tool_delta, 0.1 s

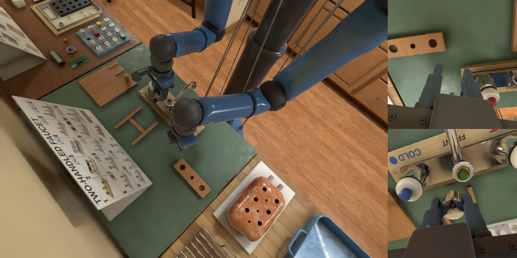R -42 681 447, -4 100 -6, 61 -2 -79, 35. L 41 665 238, 0 100 0, -43 0 90, 32. Base. Camera 1702, 12 91 40, 99 -13 0

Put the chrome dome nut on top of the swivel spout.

R502503499500500495490 L500500500 B500500500
